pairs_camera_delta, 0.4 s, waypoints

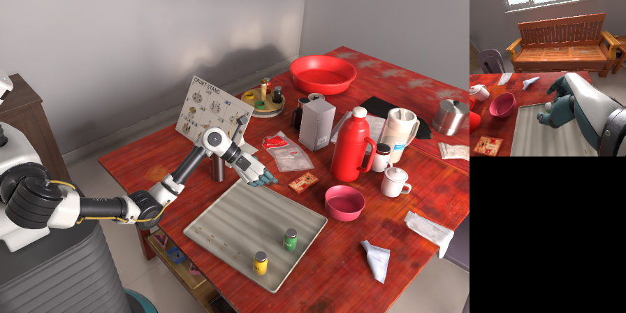R 112 59 1186, 59 34 73, 50 55 -66, 30, tips 15 16 124, 15 78 125, 7 44 74, -10 40 66, -21 39 59. Base. Camera 1124, 0 -77 -64

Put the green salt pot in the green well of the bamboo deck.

position x=+41 y=+129 z=+41 rotation rx=+0.3 ry=-7.0 rz=-5.9 grip=+1 thumb thumb_x=+0 thumb_y=+0 thumb_z=+0 index index_x=+0 index_y=+0 index_z=+0 middle middle_x=+0 middle_y=+0 middle_z=+0 ring ring_x=+0 ring_y=+0 ring_z=+0 little little_x=+0 little_y=+0 little_z=+0
